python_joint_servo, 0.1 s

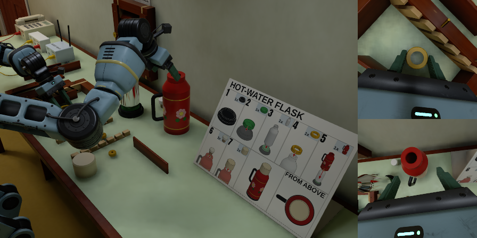R joints 99 46 -42 91 -117 90 18, 653 -316 258, 56 15 -81, 25 -97 -1, 90. L joints 75 41 -70 132 -134 76 28, 401 70 19, 30 -41 -86, -81 -59 0, 52. Torso joints 392. Base. Camera 121 -1189 740, 47 70 -54, 83 -56 0
right.servo_j([1.734, 0.795, -0.739, 1.593, -2.034, 1.567, 0.317])
right.gripper.move(0.090)
left.servo_j([1.303, 0.724, -1.213, 2.307, -2.345, 1.318, 0.488])
left.gripper.move(0.052)
torso.move(0.392)
base.move(0.000, 0.000, 0.000)

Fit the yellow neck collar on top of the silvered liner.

left.servo_j([1.331, 0.722, -1.203, 2.325, -2.315, 1.343, 0.503])
left.gripper.move(0.048)
